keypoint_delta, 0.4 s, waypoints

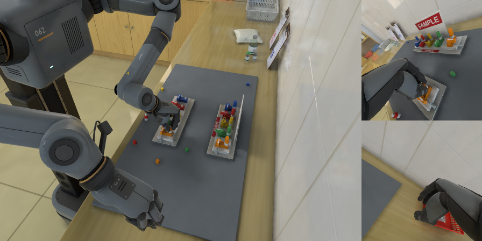R -83 505 247, 1 100 0, 93 -1 -37, 28, tips 17 24 123, 25 68 125, 6 69 124, -13 40 67. L -40 678 675, 0 100 0, -75 0 -66, 5, tips 17 -36 123, 24 -57 125, 6 -58 125, -13 -40 63. Base. Camera 755, 0 69 72, 100 0 0

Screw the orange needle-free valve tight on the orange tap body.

R500500500495499502504499499t500500500i500500500m500500500r500500500 L500499501499501516501501483t502478491i499510496m500513493r500500496 B500500500
